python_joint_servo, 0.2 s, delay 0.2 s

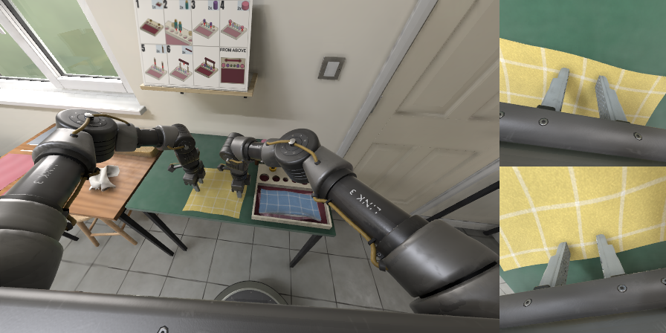R joints 81 -21 -124 44 -62 16 77, 548 68 793, 0 0 -100, 99 -11 0, 37. L joints 86 25 -121 77 -58 4 47, 573 268 793, 0 0 -100, 99 -10 0, 37. Torso joints 754. Base. Head 3 49. Camera 126 4 1448, 66 3 -75, 5 -100 0
right.servo_j([1.421, -0.365, -2.157, 0.764, -1.088, 0.273, 1.345])
right.gripper.move(0.037)
left.servo_j([1.502, 0.445, -2.104, 1.339, -1.010, 0.061, 0.827])
left.gripper.move(0.037)
torso.move(0.754)
base.move(0.000, 0.000, 0.000)
head.move(0.050, 0.849)

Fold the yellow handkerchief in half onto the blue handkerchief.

right.servo_j([1.414, -0.373, -2.166, 0.745, -1.086, 0.287, 1.334])
right.gripper.move(0.032)
left.servo_j([1.498, 0.450, -2.103, 1.336, -1.002, 0.065, 0.821])
left.gripper.move(0.032)
